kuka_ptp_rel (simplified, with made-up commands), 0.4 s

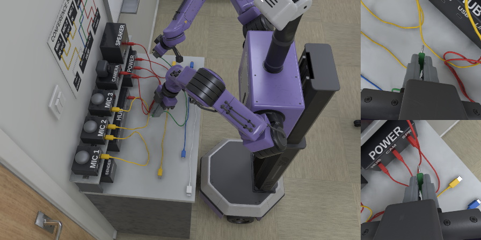R joints 134 54 41 127 48 86 -101, 488 -270 149, 41 -28 -87, -55 -84 0, 10. L joints 137 -7 45 109 86 63 -71, 467 24 112, 43 25 -87, 49 -87 -1, 10. Torso joints 722. Base. Camera 308 730 1271, 4 -50 -86, -100 -6 -1

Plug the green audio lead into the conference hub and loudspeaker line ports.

R: PTP_REL {A1 -1.59, A2 0.06, A3 2.01, A4 -5.49, A5 5.41, A6 -9.93, A7 -15.24}
R: GRIP(0.0)
L: PTP_REL {A1 -4.70, A2 -2.05, A3 -0.47, A4 -6.51, A5 -2.88, A6 -6.67, A7 -10.53}
L: GRIP(0.0)
